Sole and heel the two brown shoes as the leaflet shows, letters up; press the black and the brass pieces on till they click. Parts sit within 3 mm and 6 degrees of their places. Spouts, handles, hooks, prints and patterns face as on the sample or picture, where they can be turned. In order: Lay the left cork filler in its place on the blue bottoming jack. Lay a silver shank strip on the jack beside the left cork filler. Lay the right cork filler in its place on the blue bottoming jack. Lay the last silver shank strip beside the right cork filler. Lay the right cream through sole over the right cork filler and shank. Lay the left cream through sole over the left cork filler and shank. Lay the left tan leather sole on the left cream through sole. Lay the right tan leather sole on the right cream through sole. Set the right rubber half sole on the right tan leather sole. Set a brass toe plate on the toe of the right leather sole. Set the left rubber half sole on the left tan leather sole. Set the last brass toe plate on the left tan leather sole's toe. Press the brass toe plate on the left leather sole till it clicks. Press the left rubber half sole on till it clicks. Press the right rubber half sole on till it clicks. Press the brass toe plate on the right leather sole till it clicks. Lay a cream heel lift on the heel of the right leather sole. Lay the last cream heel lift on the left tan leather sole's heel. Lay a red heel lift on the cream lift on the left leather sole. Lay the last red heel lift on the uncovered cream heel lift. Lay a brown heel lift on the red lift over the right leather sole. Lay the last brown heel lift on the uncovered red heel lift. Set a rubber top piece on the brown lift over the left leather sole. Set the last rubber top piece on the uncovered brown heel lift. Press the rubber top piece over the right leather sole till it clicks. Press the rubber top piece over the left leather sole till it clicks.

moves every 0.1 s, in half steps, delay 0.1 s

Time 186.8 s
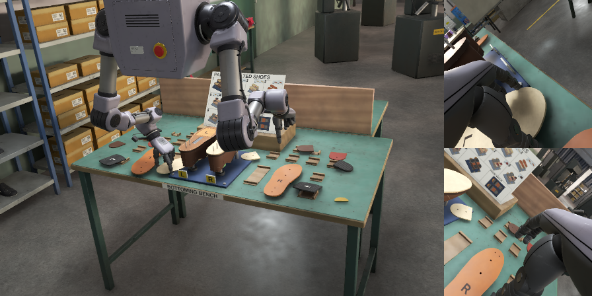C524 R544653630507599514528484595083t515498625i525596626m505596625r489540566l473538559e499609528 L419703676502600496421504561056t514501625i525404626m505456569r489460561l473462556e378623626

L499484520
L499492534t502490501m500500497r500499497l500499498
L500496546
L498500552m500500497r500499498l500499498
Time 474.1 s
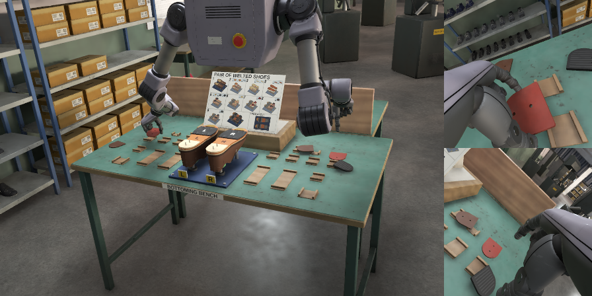C524 R604653650507599514527485595055t515498625i525594626m505544574r489540566l473538559e559610547 L395691761508598520597497475048t515496624i524410626m505456567r488459560l473462555e418612669

L551456438494512502500
L561456425492514504500
L566458419492514504500
L568460417494514504500
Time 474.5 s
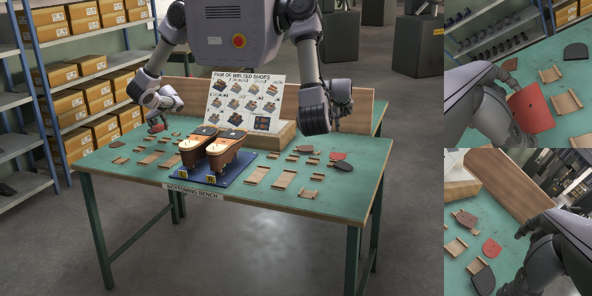C524 R604653650507599514527485595055t515498625i525594626m505544574r489540566l473538559e559610547 L406681747507599515594498466048t515496624i524410626m505456567r488459560l473462555e409608656

L568462417494514504500
L568460415492514504500
L568460417492516504500
L568460419492516504500
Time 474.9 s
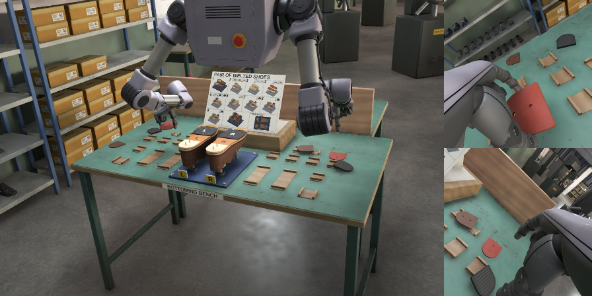C524 R604653650507599514527485595055t515498625i525594626m505544574r489540566l473538559e559610547 L422671727505599509590500456048t515496624i524410626m505456567r488459560l473462555e408607637

L568460417494514504500
L568462419494514506500
L559468429494512506500
L553472438496510504500
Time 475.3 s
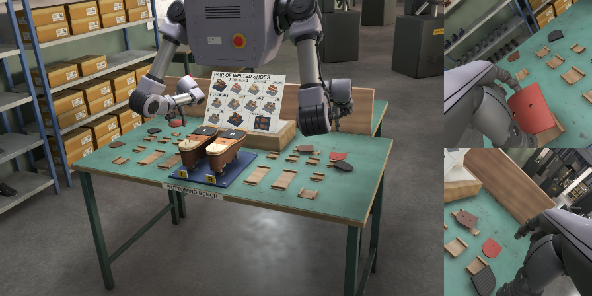C524 R604653650507599514527485595055t515498625i525594626m505544574r489540566l473538559e559610547 L434663711502600505585501448048t515496624i524410626m505456567r488459560l473462555e418610623

L540476452496508502500
L530482465496506502500
L515492483498504502500
hold
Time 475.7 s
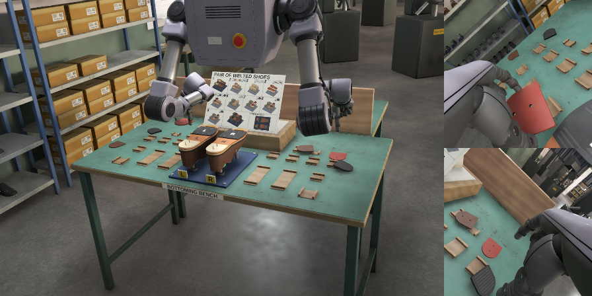C524 R605653650507599514527485595055t515498625i525594626m505544574r489540566l473538559e559610547 L442659702500600502582502443048t515496624i524410626m505456567r488459560l473462555e435612609

hold
hold
B500499501
B499492510
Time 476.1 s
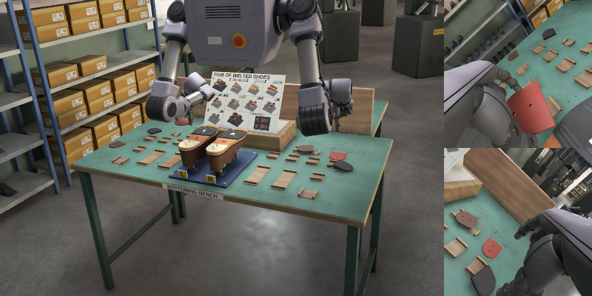C524 R604653650507599514527485595055t515498625i525594626m505544574r489540566l473538559e559610547 L442659701500600502582502443048t515496624i524410626m505456567r488459560l473462555e435612608

B498478527
B497464545
B496455556
B496452561
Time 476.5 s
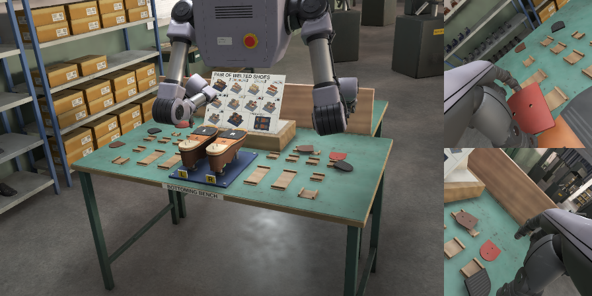C524 R610653653506599514518485597055t515498625i525594626m505544574r489540566l473538559e571610547 L443659690500600502587501451048t515496624i524410626m505456567r488459560l473462555e442612599

B497455558
B498464546
B499477528
B499492511
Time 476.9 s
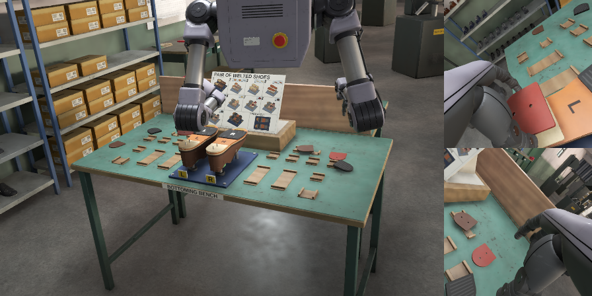C524 R619652660504599515503485599055t515498625i525594626m505544574r489540566l473538559e598610550 L448659670500600502594501465048t515496624i524410626m505456567r488459560l473462555e463612579

hold
hold
hold
hold
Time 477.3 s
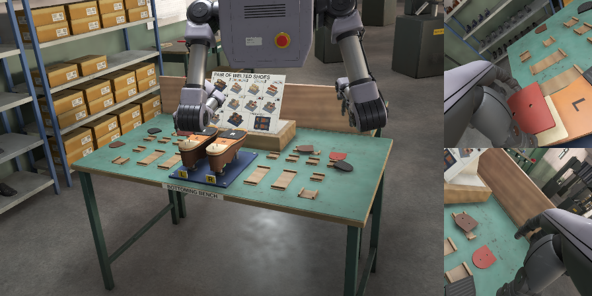C524 R618653661503599515502485599055t515498625i525594626m505544574r489540566l473538559e601610550 L447659669499600502594502466048t515496624i524410626m505456567r488459560l473462555e465612577

hold
L500512500
L502526498
L502532498
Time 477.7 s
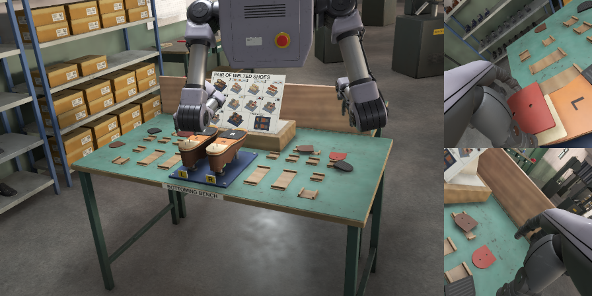C524 R618653661503599515502485599055t515498625i525594626m505544574r489540566l473538559e601610550 L448661669499600502594502466048t515496624i524410626m505456567r488459560l473462555e465612578

L500530500
L500518500
L500506500
hold
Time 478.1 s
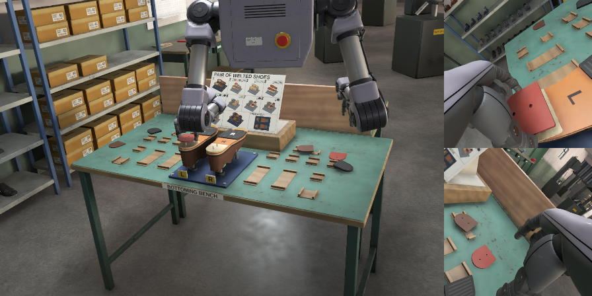C524 R618653661503599515502485599055t515498625i525594626m505544574r489540566l473538559e601610550 L448666669499600502594502466048t515496624i524410626m505456567r488459560l473462555e466612578

hold
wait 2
L498500502
hold
hold
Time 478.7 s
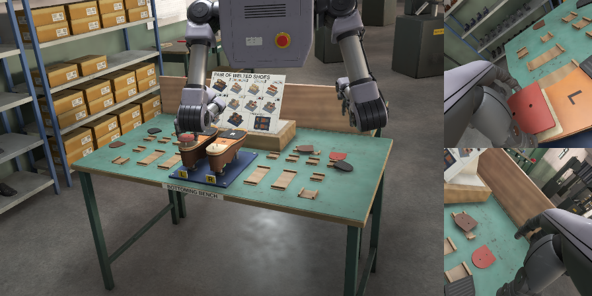C524 R618653661503599515502485599055t515498625i525594626m505544574r489540566l473538559e601610550 L448666669499600502594502466048t515496624i524410626m505456567r488459560l473462555e466612578

hold
L502504500
L502508500
L502510500502500500500
L502510500
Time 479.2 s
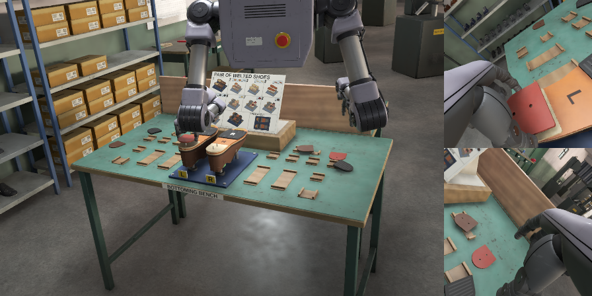C524 R618653661503599515502485599055t515498625i525594626m505544574r489540566l473538559e601610550 L448667669499600502594502466048t515496624i524410626m505456567r488459560l473462555e466612578

L502510498
L500508500
L500504500
hold
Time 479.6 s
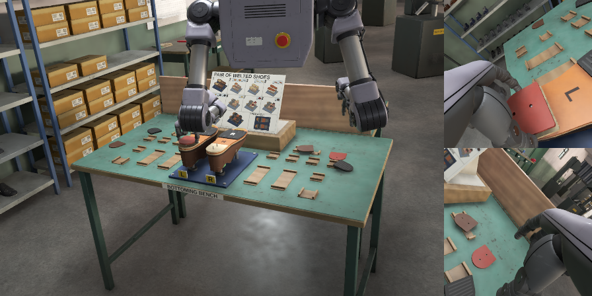C524 R618653661503599515502485599055t515498625i525594626m505544574r489540566l473538559e601610550 L448669669499600503594502466048t515496624i524410626m505456567r488459560l473462555e467612578

L502500500
hold
L500500502
hold
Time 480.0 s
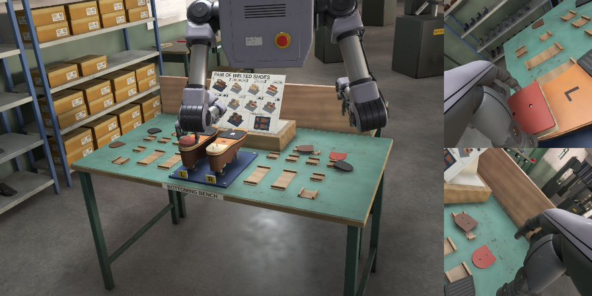C524 R618653661503599515502485599055t515498625i525594626m505544574r489540566l473538559e601610550 L448669669499600503594502466048t515496624i524410626m505456567r488459560l473462555e467612578

L498500502
L498500500
L498500498
hold
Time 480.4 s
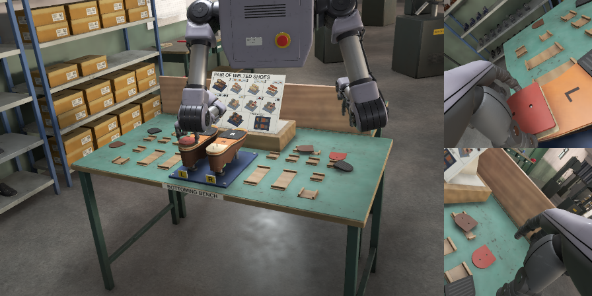C524 R618653661503599515502485599055t515498625i525594626m505544574r489540566l473538559e601610550 L448669669499600503594502466048t515496624i524410625m505456567r488459560l473462555e466612578

L500500498
L502500498
hold
L502500500
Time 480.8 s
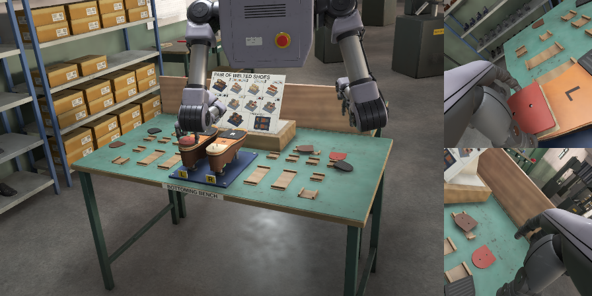C524 R618653661503599515502485599055t515498625i525594626m505544574r489540566l473538559e601610550 L448669669499600503594502466048t515496624i524410625m505456567r488459560l473462555e467612577

L502502502
L500504502
hold
hold
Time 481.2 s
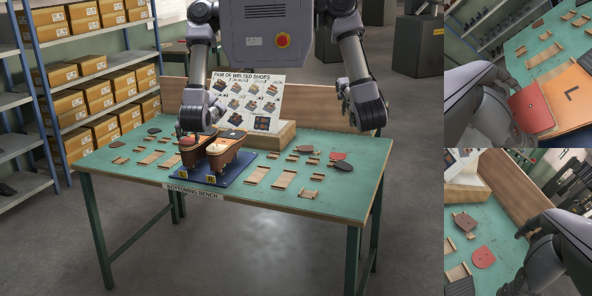C524 R618653661503599515502485599055t515498625i525594626m505544574r489540566l473538559e601610550 L448669669499600503594502466048t515496624i524410625m505456567r488459560l473462555e467612578

hold
L500502500
L500506500t499495500r500500499l500500499
L500506500
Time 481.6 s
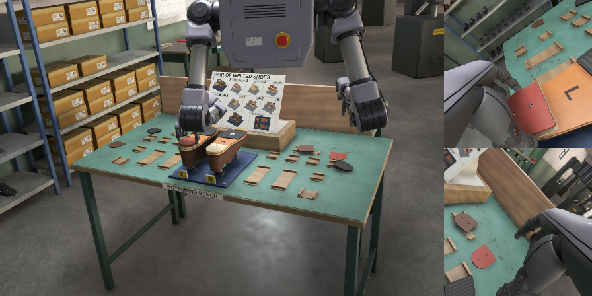C524 R618653661503599515502485599055t515498625i525594626m505544574r489540566l473538559e601610550 L448670669499600503594502466048t515496624i524410625m505456567r488459560l473462555e467612578

L500506500t500497500i500504500
Lt501499500i500501500r500500501
Lt501500500i500499500r500500501l500500501
Lt501501500
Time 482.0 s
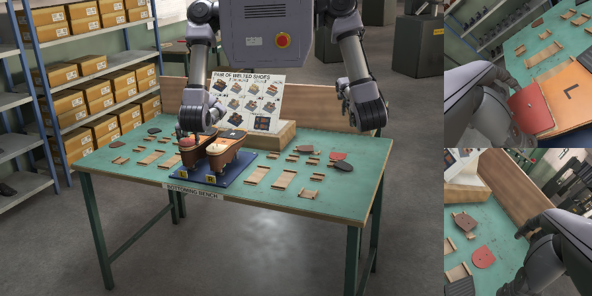C524 R618653661503599515502485599055t515498625i525594626m505544574r489540566l473538559e601610550 L448671669499600503594502466048t515496624i524409625m505456567r488459560l473462554e467612578

Li500499500
Lt500502500i500499500
Lt500503500i500497500
Lt500506500i500496500m500500502r500500502l500500501
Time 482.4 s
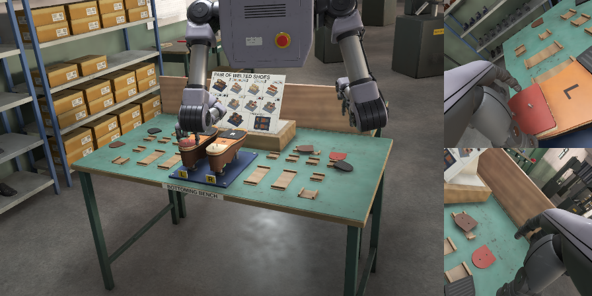C524 R618653661503599515502485599055t515498625i525594626m505544574r489540566l473538559e601610550 L448671669499600503594502466051t515498624i525408625m505456567r488459560l473462555e467612578

Lm500500504r500501503l500501503
Lt500503500i500499500m500500505r500501504
L500498500m500500504r500501503l500500503
L500488498m500500503r500500502l500500502
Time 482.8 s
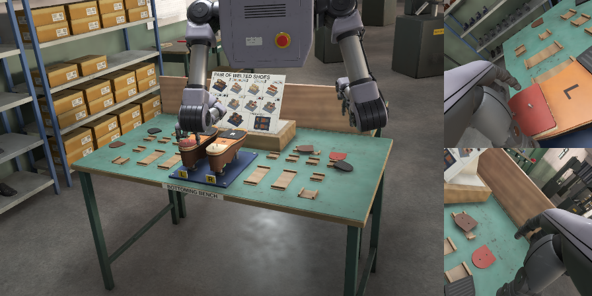C524 R618653661503599515502485599055t515498625i525594626m505544574r489540566l473538559e601610550 L448671669499600503594502466058t515503624i525404625m505456572r489460564l473463558e467612578

L500476496
L496464492r500500501
L495454488
L495456486
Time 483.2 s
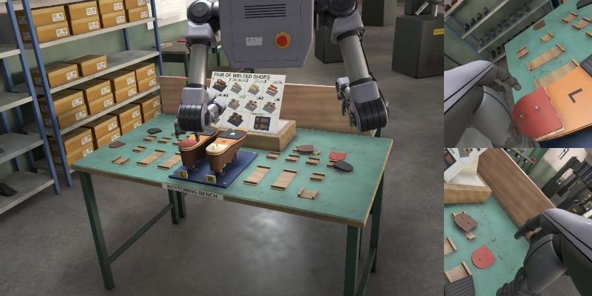C524 R618653661503599515502485599055t515498625i525594626m505544574r489540566l473538559e601610550 L448665668499600503594502466057t515503624i525405625m505457574r489460566l473462560e466612576

L497464486
L498480492
hold
hold
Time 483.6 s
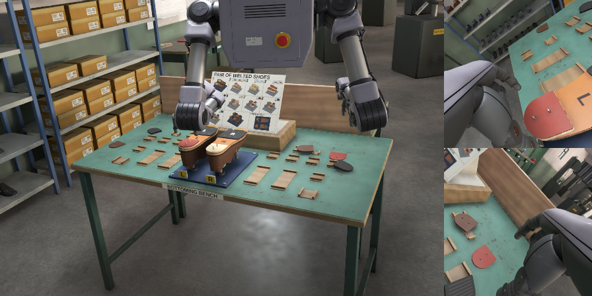C524 R618653661503599515502485599055t515498625i525594626m505544574r489540566l473538559e601610550 L447658666499600503594502466057t515503624i525405625m505457574r489460566l473462560e465609574

hold
R500512510498492500500t500503500i500499500 L506500506500510502500
R501524520498482500500t500506498i500495499 L514498511500520502500
R505536534496472500500t500509493i499492494 L521496517500530502500
R504548542494462500500t500510489i499490490 L527494521500540504500
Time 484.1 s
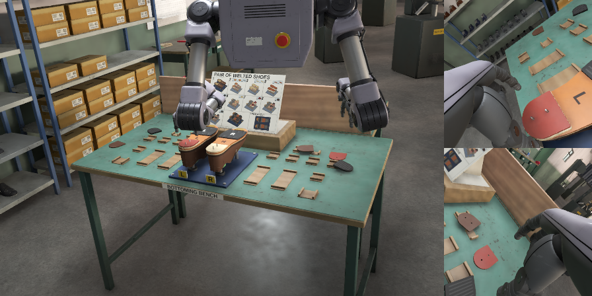C524 R618655663502599514496486599051t515501624i525592626m505544574r489540566l473538559e603611553 L448658667498600503591503459057t515503624i525405625m505457574r489460566l473462560e466609573

R502562554494454500500t500505493i500496493 L531494527502550504500
R503570560492448500500t500504493i500496493 L537494530504556504500
R501572562492446500500t500502500i500498500 L537492532504558504500
R503572564492444498500t500508499i499492499m500500498r500500498l500500498 L539492534504560504500
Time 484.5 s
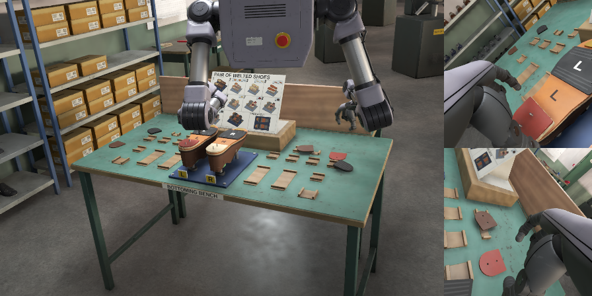C524 R618668673499600509464491593037t515511615i524583617m505544574r489540566l473538559e611617569 L455657672496600504572506430057t515503624i525405625m505457574r489460566l473462560e470608571

R501572564492444498500t500500499i500500499m500499500r500500501l500500501 L539492532504560502500
R501572562492446498500t500504498i500497498m500500499r500500499l500500499 L539492532504562502500
R502564556494450496500t501506498i500495498m500500497r500500497l500500498 L539492532504562502500
R500554548496458496500t500509499i499491498m500500497r500500497 L539492532504562500500
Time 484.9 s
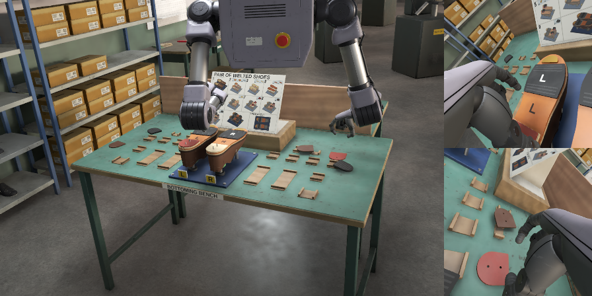C524 R619686688498600502427497568030t515515613i524578615m505543573r489540565l473538559e612622603 L464655680496600509528510405057t515503624i525405625m505457574r489460566l473462560e466608572

R501542534496468496500t500503502i500497501m500499499r500500499l500500499 L537492532506560500500
R501530524498476498500t500494504i501507505m500500502r500500502l500500502 L537492532506560500500
R501516512498488498500t499486507i501514507m500500503r500500503l500500503 L535492528504554500500
R500506504t500488505 L531494523504546498500
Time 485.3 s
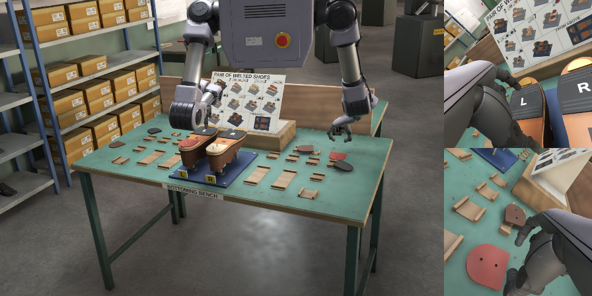C524 R619693695499600500414499551024t516520614i523574616m505543572r489540564l473538557e611621615 L471654686499599513490513401057t515503624i525405625m505457574r489460566l473462560e458609576

L521496517502536498500
Rt500497501m500500501 L515496513502526498500
hold
L504500502500504500500
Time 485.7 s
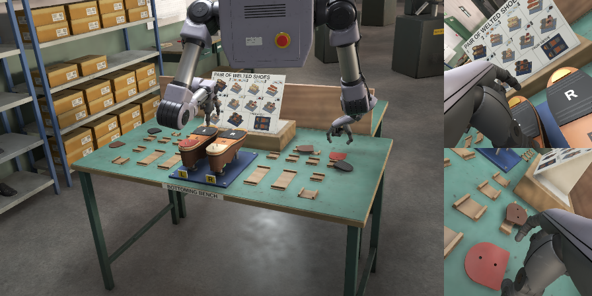C524 R619694695500600500413500550041t515508619i524585621m505543574r489540566l473538560e610621617 L476653690503599516463515408057t515503624i525405625m505457574r489460566l473462560e448609582

hold
hold
R498510496
R496522492
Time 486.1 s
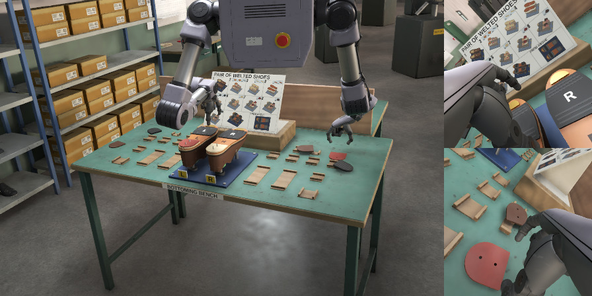C524 R619694695500600500413500550042t515507620i524585621m505543574r489540566l473538560e610621617 L477653691503599516462515409057t515503624i525405625m505457574r489460566l473462560e448610583

R493536488
R493542488
R492544490
R494540494
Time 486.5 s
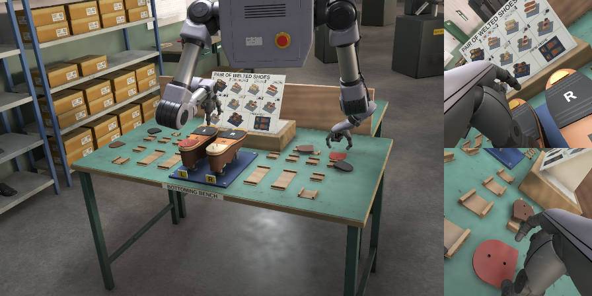C524 R618701693500600499413500550042t515507620i524585621m505543574r489540566l473538560e609621618 L477653691503599515462515409057t515503624i525405625m505457574r489460566l473462560e448609583

R498530498
R500522498
R500512500
hold
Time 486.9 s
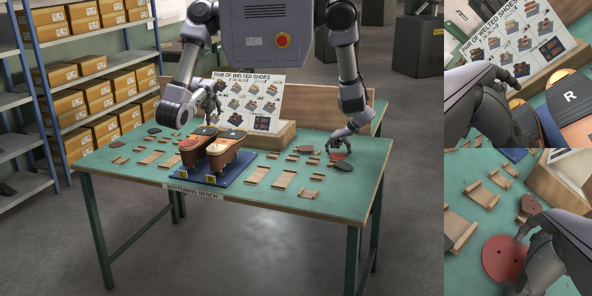C524 R617707692499600500413500550042t515507620i524585620m505543574r489540566l473538560e609620621 L477652691503599516462515409057t515503624i525405625m505457574r489460566l473462560e448609583

R500508496t500503495i500497495
Rt500505493i500495493
hold
Rt500504498i499496500
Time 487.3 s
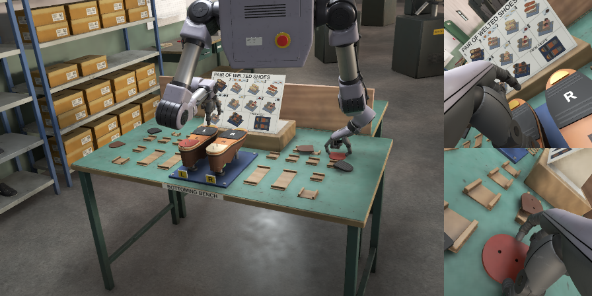C524 R617708692499600500413500550040t515509616i524585616m505543574r489540566l473538560e609620621 L477653691503599515462515409057t515503624i525405625m505457574r489460566l473462560e448610583

Rt500505502i499491502m500500499r500500499l500500499
Rt501508502i499487501m500500497r500500497l500500497
Rt501510501i499485499
Rt501512499m500500497r500500497
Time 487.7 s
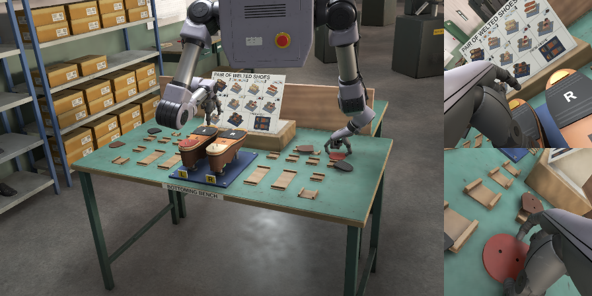C524 R617708692500600500413500550040t515509616i524585617m505543573r489540565l473538559e609620621 L477652691503599516462515409057t515503624i525405625m505457574r489460566l473462560e448609583

Rm500500497r500500497l500500498
Rm500500497l500500498
R500502498m500500497r500500497l500500498
R500500498m500500497r500501497l500500498
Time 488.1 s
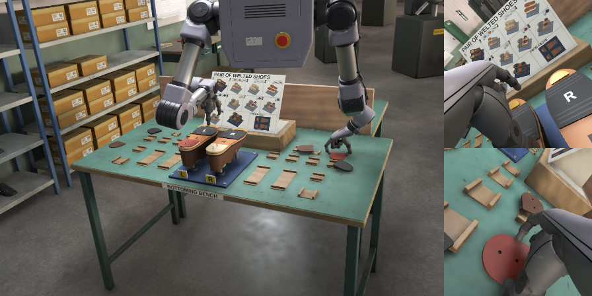C524 R617708692500600500413500550040t514509617i524585617m505543569r489540561l473538556e608620621 L477653691503599515462515409057t515503624i525405625m505457574r489460566l473462560e448609583

R500496498
R500490498t502512498m500500497r500501498l500501498
R500486500
R500482500m500500497r500501498l500501498
